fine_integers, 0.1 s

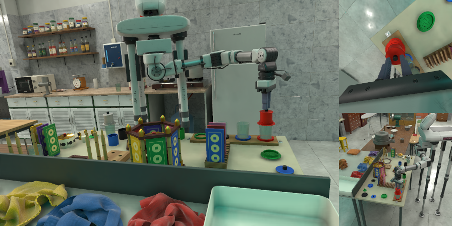R 576 501 171, 0 0 -100, 77 -64 0, 25. Base. Camera 1581 83 416, -97 -2 -24, 0 100 -8
57592,50061,17081,-28363,-13396,4,2485,0,0,0

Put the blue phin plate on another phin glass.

58893,49115,18882,-28338,-13382,-183,6484,-13,1,0
